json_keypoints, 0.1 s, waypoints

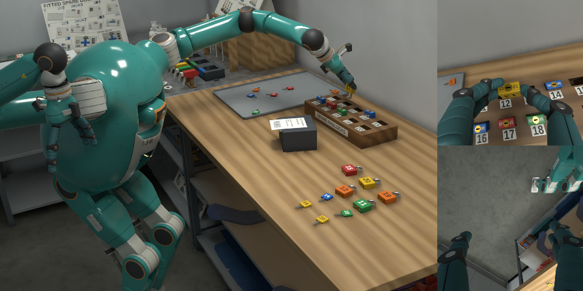R 203 -464 254, 0 0 -100, 0 100 0, 126, tips 0 -75 146, 12 74 147, -12 74 147. L 697 430 140, 45 46 -77, 56 -82 -16, 28, tips 0 24 145, 12 -18 145, -12 -25 147. Base. Camera 1010 -1365 818, -38 81 -45, 92 39 -8
{"right": {"points": [202.7, -463.8, 374.1, 202.6, -537.0, 254.2, 202.6, -390.9, 254.0], "thumb": [0.0, -74.9, 145.6], "index": [11.5, 73.6, 146.7], "middle": [-11.5, 73.6, 146.7]}, "left": {"points": [642.4, 375.2, 231.9, 710.1, 410.2, 136.0, 683.2, 449.8, 143.7], "thumb": [0.0, 24.3, 145.1], "index": [11.5, -17.6, 144.9], "middle": [-11.5, -24.9, 146.8]}, "base": [0.0, 0.0, 0.000]}

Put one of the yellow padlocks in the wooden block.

{"right": {"points": [203.0, -463.9, 374.0, 202.9, -536.9, 254.0, 202.9, -390.8, 254.0]}, "left": {"points": [666.3, 345.6, 216.8, 735.4, 391.5, 128.5, 715.7, 419.2, 134.1], "thumb": [0.0, 18.4, 143.4], "index": [11.5, -18.1, 145.0], "middle": [-11.5, -16.1, 145.0]}, "base": [0.1, 0.0, 0.000]}
